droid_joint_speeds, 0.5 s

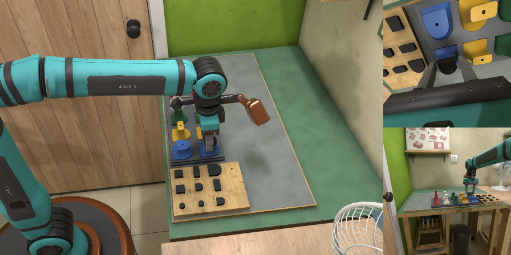R joints -7 -5 107 0 79 6, 596 70 68, 0 0 -100, -2 100 0, 49. Base. Camera 520 -623 823, 3 70 -71, 100 -8 -4

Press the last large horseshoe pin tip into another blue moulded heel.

[0.05, -0.01, -0.08, 0.00, 0.09, -0.05, 0.61, 0.000, 0.000, 0.000]
